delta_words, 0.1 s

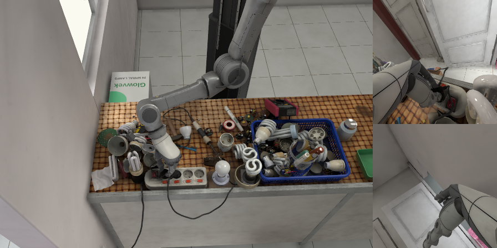R -206 308 643, 70 4 -71, -67 -32 -67, 104, tips 9 -10 133, 25 112 135, 7 113 135, -11 113 131. L -78 1077 561, -12 98 -15, -77 1 64, 3, tips 16 -36 134, 18 -64 135, 7 -48 68, -11 -47 60. Camera 1144, 0 81 58, 100 0 0

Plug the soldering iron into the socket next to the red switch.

R right 0 L away 2 tipaway 0 close 3t507469486i504528486m500500500r500500500
